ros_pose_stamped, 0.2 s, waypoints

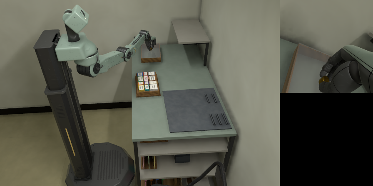R 514 783 78, 8 15 -99, 48 86 17, 12, tips 19 40 148, 31 69 150, 7 72 150, -14 50 69. Base. Camera 359 -1313 1178, 1 79 -61, 100 -5 -5
pose: {position: {x: 0.5139, y: 0.7825, z: 0.0783}, orientation: {x: 0.249, y: 0.965, z: 0.081, w: 0.021}}
gripper: {position: 0.0116}
thumb: {thumb_x: 0.0193, thumb_y: 0.0399, thumb_z: 0.1483}
index: {index_x: 0.0314, index_y: 0.0691, index_z: 0.1498}
middle: {middle_x: 0.0069, middle_y: 0.0721, middle_z: 0.1498}
ring: {ring_x: -0.0137, ring_y: 0.0504, ring_z: 0.0689}
base: {forward: 0.0000, left: 0.0000, turn_left: 0.000}

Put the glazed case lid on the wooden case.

pose: {position: {x: 0.5134, y: 0.7819, z: 0.0853}, orientation: {x: 0.249, y: 0.965, z: 0.083, w: 0.022}}
gripper: {position: 0.0002}
thumb: {thumb_x: 0.0233, thumb_y: 0.0708, thumb_z: 0.1357}
index: {index_x: 0.0284, index_y: 0.0550, index_z: 0.1442}
middle: {middle_x: 0.0067, middle_y: 0.0554, middle_z: 0.1418}
ring: {ring_x: -0.0137, ring_y: 0.0513, ring_z: 0.0671}
